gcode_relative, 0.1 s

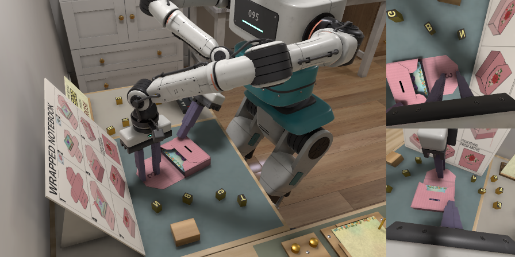R 413 49 48, 56 7 -82, 12 -99 0, 0. L 557 123 14, 2 0 -100, 99 13 2, 34. Base. Camera 787 789 721, -38 -69 -62, -88 48 0

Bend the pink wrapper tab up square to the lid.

T2 G91 G1 X1.1 Y-0.1 Z0.0 A0.0 B0.0 C0.0 S34.0
